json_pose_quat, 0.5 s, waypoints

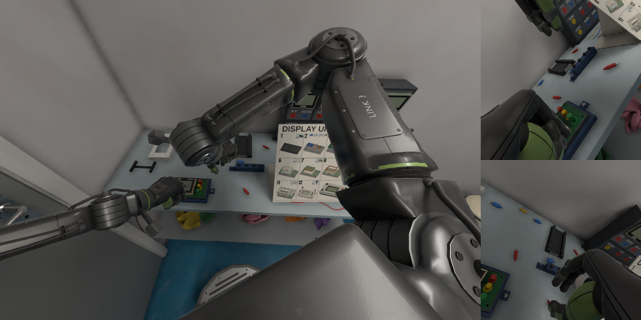R 404 -101 202, 0 0 -100, 76 -65 0, 19, tips 15 30 124, 24 64 125, 6 64 125, -10 41 66, -22 39 59. L 415 36 83, 11 -20 -97, -57 79 -23, 0, tips 21 -44 80, 18 -48 125, 6 -44 74, -10 -40 66, -23 -38 60. Base. Head -25 49. Camera 93 -31 596, 59 -28 -76, -42 -91 0
{"right": {"position": [0.404, -0.101, 0.202], "rotation": [0.002, -0.908, -0.418, -0.001], "gripper": 0.019, "thumb": [0.015, 0.030, 0.124], "index": [0.024, 0.064, 0.125], "middle": [0.006, 0.064, 0.125], "ring": [-0.010, 0.041, 0.066], "little": [-0.022, 0.039, 0.059]}, "left": {"position": [0.415, 0.036, 0.083], "rotation": [0.025, -0.302, 0.946, -0.111], "gripper": 0.000, "thumb": [0.021, -0.044, 0.080], "index": [0.018, -0.048, 0.125], "middle": [0.006, -0.044, 0.074], "ring": [-0.010, -0.040, 0.066], "little": [-0.023, -0.038, 0.060]}, "base": [0.000, 0.000, 0.000], "head": [-0.436, 0.864]}

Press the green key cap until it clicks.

{"right": {"rotation": [0.002, -0.909, -0.418, -0.001], "gripper": 0.018, "index": [0.024, 0.064, 0.126], "ring": [-0.010, 0.040, 0.066], "little": [-0.021, 0.039, 0.059]}, "left": {"position": [0.427, 0.044, 0.083], "rotation": [0.028, -0.277, 0.953, -0.124], "middle": [0.006, -0.043, 0.074], "ring": [-0.010, -0.040, 0.067]}, "head": [-0.434, 0.863]}
